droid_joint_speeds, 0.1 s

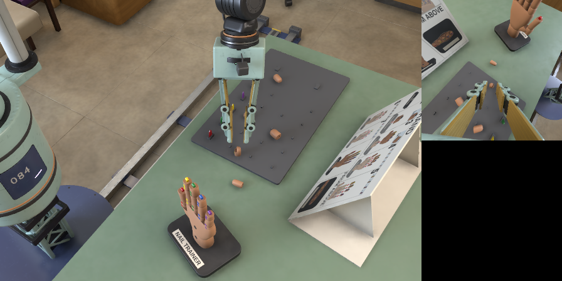R joints -43 41 116 142 -35 -41, 591 362 83, 18 -32 -93, -88 -47 -1, 29. Torso joints 121. Base. Camera 972 -275 968, -37 51 -78, 84 55 -5

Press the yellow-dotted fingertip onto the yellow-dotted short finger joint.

[0.01, 0.02, -0.06, 0.13, -0.06, -0.08, 0.83, 0.000, 0.000, 0.000, 0.00]
